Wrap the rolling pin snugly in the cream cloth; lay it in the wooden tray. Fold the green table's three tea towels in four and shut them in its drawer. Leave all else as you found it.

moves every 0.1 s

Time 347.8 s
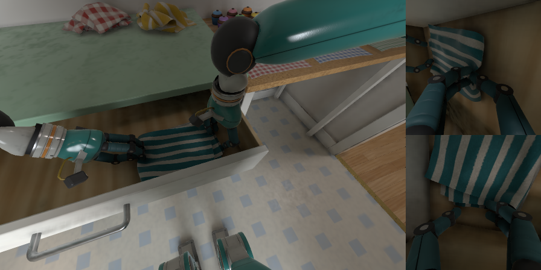C557 R512580302500600500444500583044t500469645i512530647m488530647e583498298 L456580287561577520427564476000t500502644i512489646m488489645e386500219 E483557

R506492503
R503485502
R501482501
R500482501
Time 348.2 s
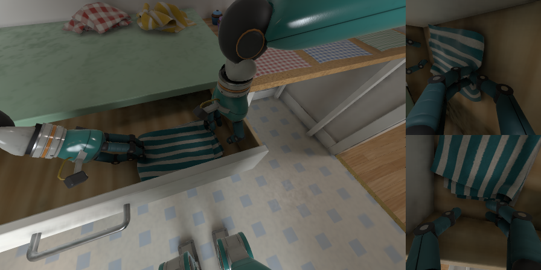C557 R513575303500600500444500583044t500469645i512530647m488530647e586495299 L456580287561577520427564476000t500502644i512489646m488489645e386500219 E483557

R500483501
R501483501
R501482501
R501482501500499500500
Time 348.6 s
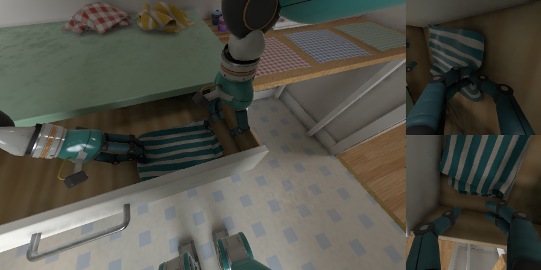C557 R514567304500600501444499583044t500469645i512530647m488530647e587492300 L456580287561577520427564476000t500502644i512489646m488489645e386500219 E483557

R499482500500493500500
R498481501500487500500
R498481502499484500500
R498482502499483500500
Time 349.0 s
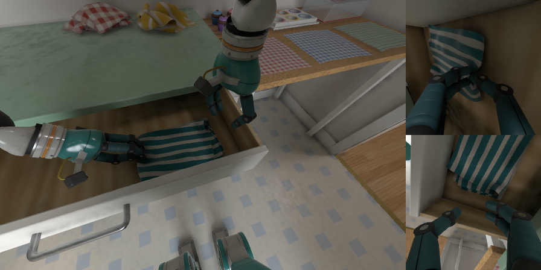C557 R513559304500600500431500572044t500469645i512530647m488530647e587487302 L456580287561577520427564476000t500502644i512489646m488489645e386500219 E483557

R497481501500483500500e497484507
R498481501500483500500
R498481502500484500500
R498481502500484500500
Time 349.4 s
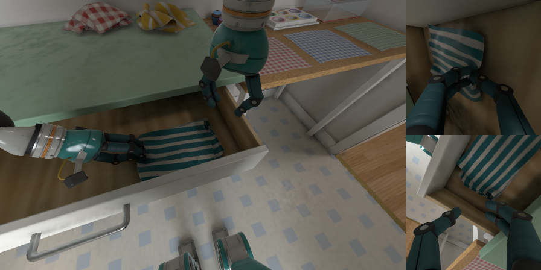C557 R512550304499600500415499552044t500469645i512530647m488530647e587480305 L456580287561577520427564476000t500502644i512489646m488489645e386500219 E483557

R498481501500483500500
R498482501500483500500
R498481501500484500500
R498483501500485499500
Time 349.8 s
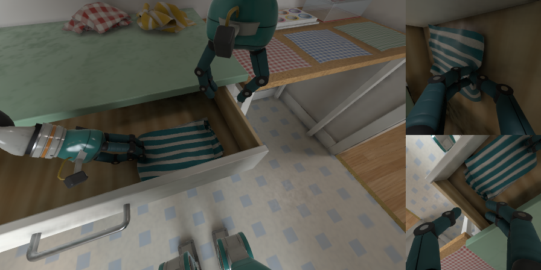C557 R511542305499600500404499529044t500469645i512530647m488530647e586474306 L456580287561577520427564476000t500502644i512489646m488489645e386500219 E483557

R498489501500490499500
hold
hold
hold
Rt500502500i500498500m500498500 Lt500484490i500514494m500512495
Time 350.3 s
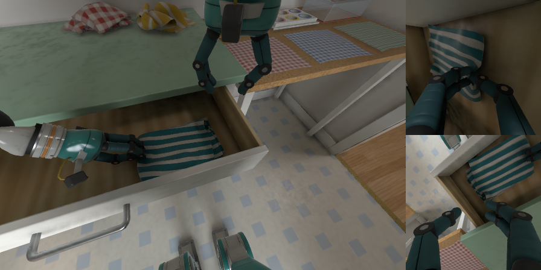C557 R511539305500600500402500520044t500469645i512530647m488530647e585473307 L456580287561577520427564476000t500502644i512489646m488489645e386500219 E483557

Rt500509498i500492498m500492498 Lt500494496i500509497m500508498
Rt500503499i500497499m500497499 Lt500505500i500503500m500503501
Rt500511497i500491498m500491498 Lt500509502i500500501m500501502
Rt500498501i500501501m500501501 Lt500511501i500497501m500497501
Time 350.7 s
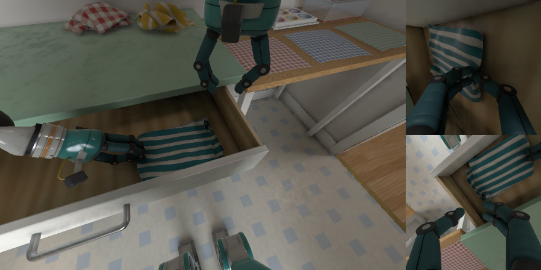C557 R511539305500600500402500520028t500477643i512523645m488523645e586473307 L456580287561577520427564476001t500508645i512490646m488490646e386500219 E483557

Rt500505500i500496500m500496500 L500499500
Rt500498502i500501501m500501501 Lt500504500
Rt500505499i500496499m500496499 Lm500499500
Rt500501501i500498501m500498501 Lt500501500i500498500m500498500
Rt500502500i500498500m500498500 Li500498500
Rt500509497i500493498m500493498 L499500500
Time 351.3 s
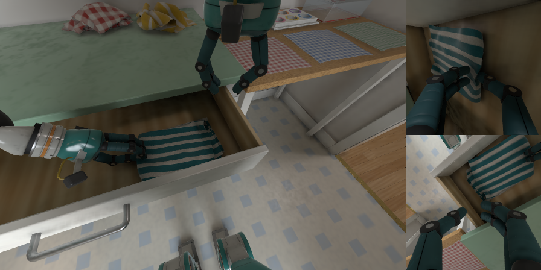C557 R511539305500600500402500520024t500480645i512521646m488521646e586473307 L456579287561577520427564476012t500515645i512486647m488486646e386500219 E483557

Rt500502500i500499500m500499500
Rt500507498i500494499m500494499
Rt500498501i500501501m500501501 Lt500503500i500497500m500497500
Rt500506499i500495499m500495499
Rt500498502i500501501m500501501 L500499500t500502500i500498500
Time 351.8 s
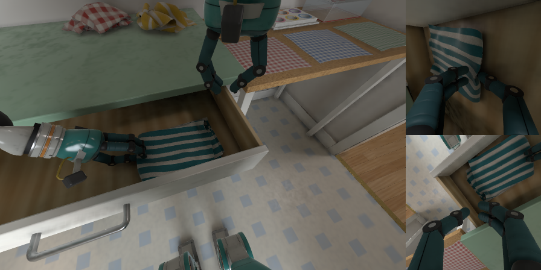C557 R511539305500600500402500520012t500486643i512515645m488515645e586473307 L456579287561577520427564476017t500518645i512484647m488484646e386500219 E483557

Rt500506499i500495499m500495499
Rt500496502i500501501m500501501
Rt500500501i500498501m500499501 Lt500502500i500498500m500498500
Rt500500501i500500501m500500501
Rt500509497i500494498m500494498
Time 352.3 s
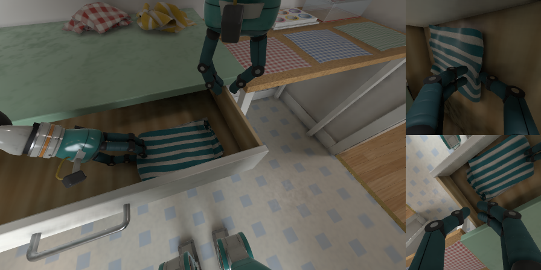C557 R511539305500600500402500520011t500486645i512514646m488514646e586473307 L456579287561577520427564476021t500519645i512482647m488482646e386500219 E483557

Rt500502500i500498500m500498500
Rt500506497i500494498m500494498 L499499500
Rt500495502i500502501m500501501 L497497499
Ri500502501 L495495498
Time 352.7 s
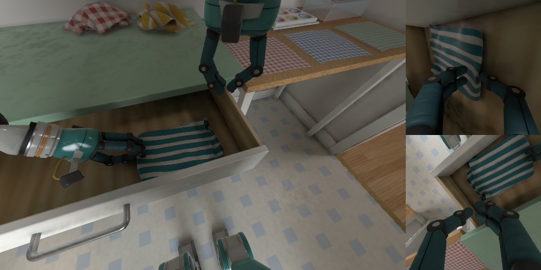C557 R511539305500600500402500520002t500491643i512510645m488510645e585473307 L455578287561577520427564476022t500520645i512481647m488481646e386499219 E483557

L494494498
Rt500498501 L494494498
L494494498
L494494498
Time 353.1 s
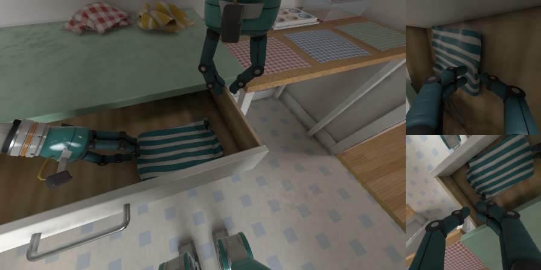C557 R511539305500600500402500520010t500486646i512513646m488512646e586473307 L452575286561577520427564476022t500520645i512481647m488481646e384497217 E483557

L494493498
R500500500500499500500 L495493498e496492499
R501501500499494501500 L498493500501502501500
R502502500499488501500 L501492501503504503500
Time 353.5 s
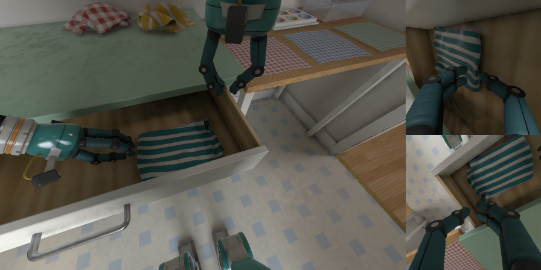C557 R511540305499600499401499514010t500486646i512513646m488512646e586473307 L451573285560577520426563478022t500520645i512481647m488481646e382494217 E483557

R503503501499485501500 L503492501503504504500
R502503501499485501500 L503491501503504504500
R502503500499485501500 L503491501503504504500
R502502500499485501500 L503492501502504504500
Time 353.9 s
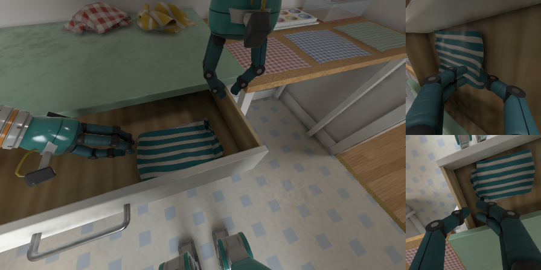C557 R512541305498600498400498491010t500486646i512513646m488512646e587473306 L452569285556580520421559485022t500520645i512481647m488481646e381491218 E483557

R503502500499485500500 L503492501502504504500
R503503500499485500500 L503491501503504504500
R502502500499485501500 L503491501503504505500
R502502500499485501500 L503491502503504505500
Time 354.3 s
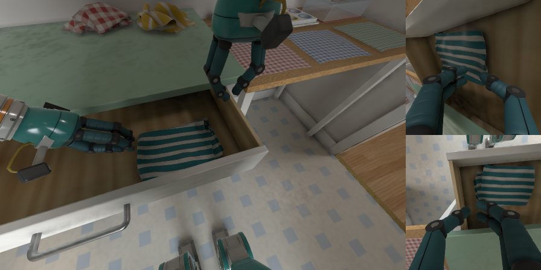C557 R513542305498600496405497468010t500486646i512513646m488512646e588472306 L454565286552583520416554493022t500520645i512481647m488481646e381488221 E483557

R502503500499485501500 L503492501502504504500
R501503500498485501500 L503492501502504504500
R502502500498485501500 L503491501503504504500
R502502500499485501500 L503492501503505504500
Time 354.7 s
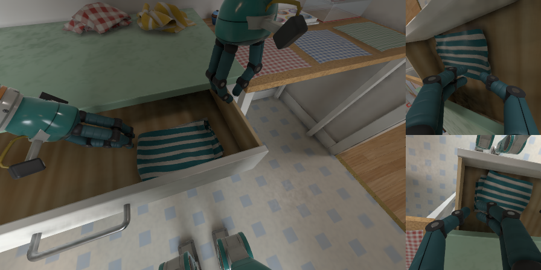C557 R514543305498600493414495450010t500486646i512513646m488512646e589472306 L455562286548585520413549499022t500520645i512481647m488481646e381486223 E483557

R502503500499485501500 L503492501503504504500
R502503500499486500500e499496501 L504492501502504504500
R501502500500491500500 L502495501
hold
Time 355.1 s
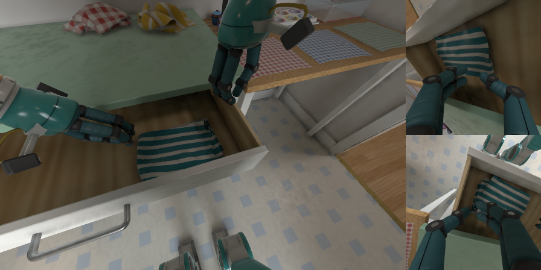C557 R515544305499600492425494434010t500486646i512513646m488512646e589471306 L456559287545587520411545505022t500520645i512481647m488481646e381484225 E483557

R500500500
hold
R500500500500499500500 L500499500501500500500
R501501500499494500500 L501496500502502502500
R501502500499488501500 L503494501503504503500
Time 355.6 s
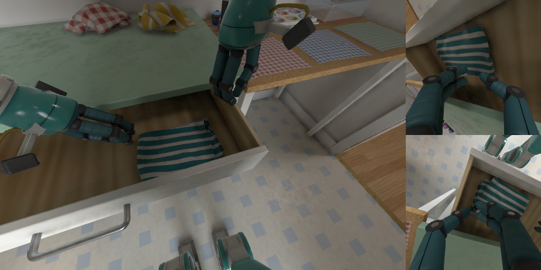C557 R515544305499600491430493429010t500486646i512513646m488512646e589471306 L456558287544588521410543508022t500520645i512481647m488481646e381484225 E483557

R500504499499487502500 L508496503505508504500
R500506498498487502500 L512500505507511504500i500501500
R499507498498487502500 L513501506508512503500t500499500m500501500
R498507498498488502500 L513502506508513503500m500501500e506500512
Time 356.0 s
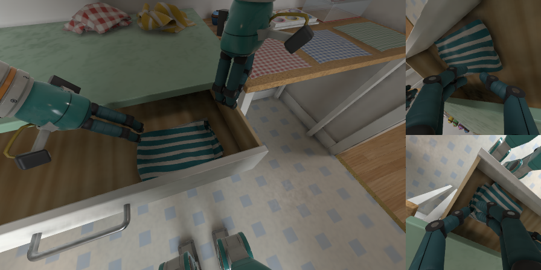C557 R514547304498599488445489417010t500486646i512513646m488512646e589473306 L461558289542588523411536527021t500519645i512482647m488482646e383484228 E483557

R498507497499488502500 L513502505508513504500t500496499i500503499m500503499
R498507497499488502500 L513501506508512504500t500499500i500501500m500501500
R498506498498488502500 L513501506508512503500t500497499i500503499m500502499
R498506498498488502500 L513502505508513503500t500500501i500501500m500501500
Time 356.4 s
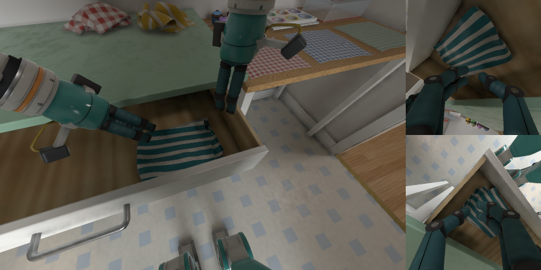C557 R514550303498599485462486409010t500486646i512513646m488512646e588474306 L467558292542587525416527548016t500517645i512484646m488483646e386485233 E483557

R498507497498488502500 L513502506508513504500t500498500i500502500
R498507497499488502500 L513502506508512504500t500500501i500500501m500501501
R498507498499488502500 L513502506508512503500
R498506498498488502500 L514501505508513503500m500499500
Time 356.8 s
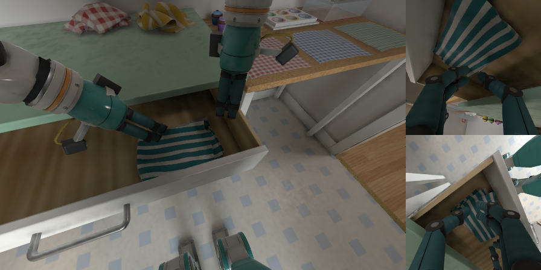C557 R513553302498598483480483404010t500486646i512513646m488512646e587476306 L472559294543586528426515566016t500517646i512484647m488484647e389486238 E483557

R498506497498488502500 L513501505508513504500m500501500
R498507498499488502500 L513502506509512503500t500499500i500501500
R498507498499488502500 L512503506509512503500
R498507497498488502500 L513502505508513504500i500502499
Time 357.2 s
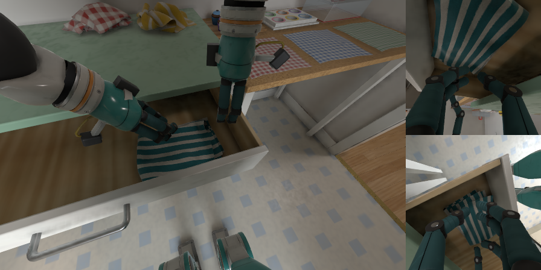C557 R512555301498598480499480402010t500486646i512513646m488512646e585478306 L478560297543585531440502580014t500516646i512485647m488485647e393487242 E483557

R498507497498488502500 L513501506508513504500t500499500m500501500
R498507498498488502500 L513502506508512503500
R498506498498488502500 L512502506508512503500m500501500
R498506497499488502500 L513501506508513503500t500499499
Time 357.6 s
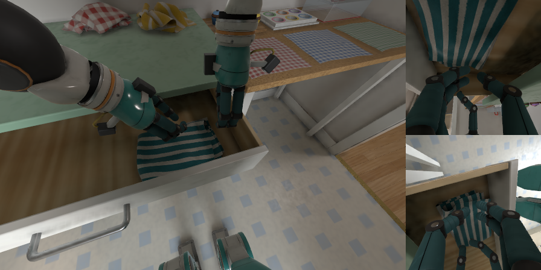C557 R511558300500597476517477404010t500486646i512513646m488512646e583480306 L484561300545583532456489589012t500515646i512486646m488486647e397486246 E483557

R498507497499488502500 L513501506508513504500t500495498i500502499m500503499
R498508498498489502500 L513503505508511503500t500499500i500501500m500501500
R499510499499493501500 L509506504505507502500
R498512499 L506510503i500500501
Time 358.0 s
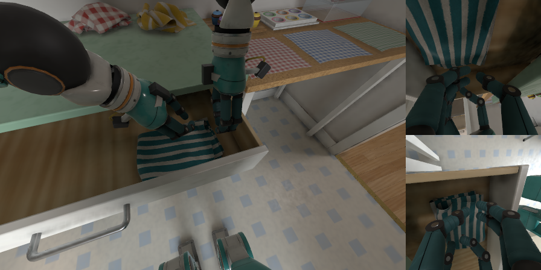C557 R510562299501597475530476408010t500486646i512513646m488512646e581482305 L488563302546582534470479593010t500514645i512487646m488487646e401486250 E483557

R498513499 L505511503
R499514499e495505499 L505512503
R498514500 L505511504
R498514500 L505511503
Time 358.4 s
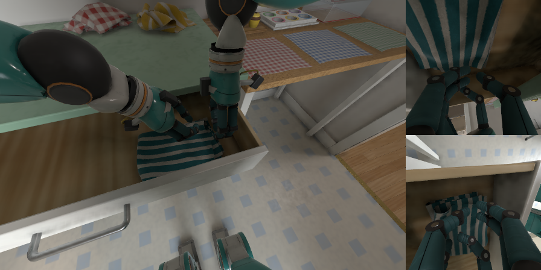C557 R509569299501597475530476408010t500486646i512513646m488512646e579485305 L491568304546582534469479593010t500514645i512487647m488487646e404490251 E483557

R499514499 L504512503
R498514500 L504512503
R498514500 L505512503
R499513499 L505511503
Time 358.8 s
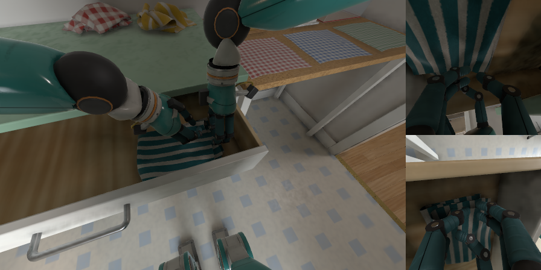C557 R509575298501597475530476408010t500486646i512513646m488512646e577489304 L493573305546582533469479593010t500514645i512487647m488487646e408493252 E483557

R499508499 L503506502
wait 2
L500500500
hold
R500503500 L500503500
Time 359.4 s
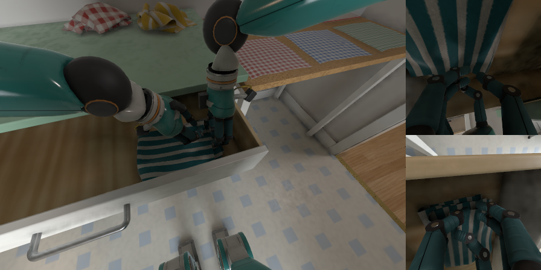C557 R508576298501597475530476408010t500486646i512513646m488512646e576490303 L493574306546582534469479593010t500514645i512487647m488487646e409494252 E483557

R499506500 L500506500
R498508499 L500508500
R498508499 L500507500
R499508499 L500507500
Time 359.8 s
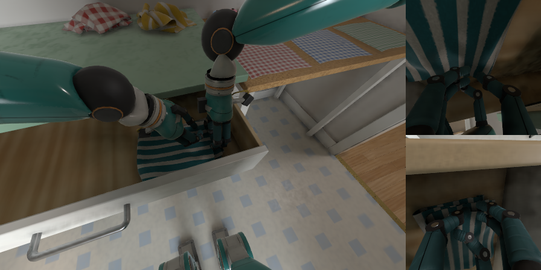C557 R508580298501597475530476408010t500486646i512513646m488512646e575492303 L493577306546582534469479593010t500514645i512487647m488487646e410495252 E483557

R499507499 L500507500
R499505500
L500501500
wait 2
R500501499
R500502500
R500503500
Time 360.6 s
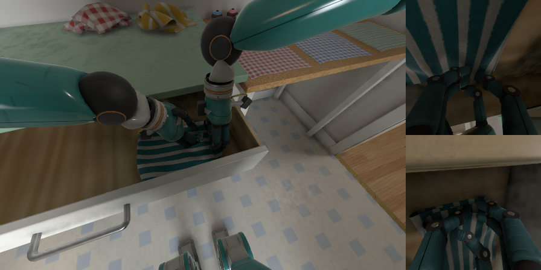C557 R507581298501597475530476408008t500487645i512513646m488512646e574493302 L493579306546582534469479593010t500514645i512487647m488487646e410496252 E483557

Rt500498501
Rt500497501
hold
Rt500496501
L500501500
Rt500496502 L500502500
Rt500496502
